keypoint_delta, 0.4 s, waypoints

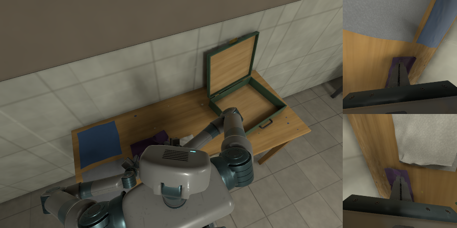R -78 1140 494, -42 71 56, -1 62 -79, 3. L -274 1140 397, -7 71 70, -67 -55 50, 3. Base. Camera 1168, -3 84 54, 100 4 0

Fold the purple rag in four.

R501503500501497503501502496 L501502499496499502502503498 B500500500
